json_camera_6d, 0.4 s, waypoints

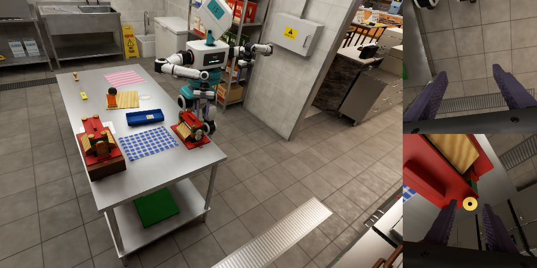R 6 -111 1426, -7 98 20, 98 10 -15, 46. L 318 -418 1724, -10 77 63, 83 -28 48, 80. Base. Camera 1005, 10 -77 -63
{"right": {"position": [0.006, -0.111, 1.426], "rotation": [0.169, -0.187, 0.968, 0.983, 0.101, -0.153], "gripper": 0.046}, "left": {"position": [0.318, -0.418, 1.724], "rotation": [-0.543, -0.579, 0.609, 0.833, -0.281, 0.476], "gripper": 0.080}, "base": [0.000, 0.000, 0.000]}

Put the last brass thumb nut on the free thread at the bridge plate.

{"right": {"position": [0.005, -0.096, 1.431], "rotation": [0.176, -0.218, 0.960, 0.982, 0.103, -0.157], "gripper": 0.042}, "left": {"position": [0.318, -0.418, 1.724], "rotation": [-0.543, -0.578, 0.609, 0.833, -0.281, 0.476], "gripper": 0.080}, "base": [0.000, 0.000, 0.000]}
